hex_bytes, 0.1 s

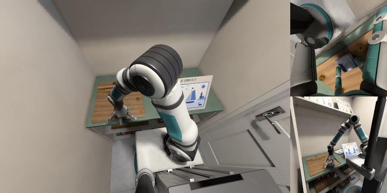R -173 730 289, 1 99 -12, -8 12 99, 95, tips 0 -54 147, 113 -37 129, 34 45 147, -33 45 147, -113 -37 129. Base. Head -8 56. Camera 778, 0 83 56, 100 0 0

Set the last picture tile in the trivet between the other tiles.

7F28117BE8008008007D9800800800800800800800800800800800800800800800800800800800800
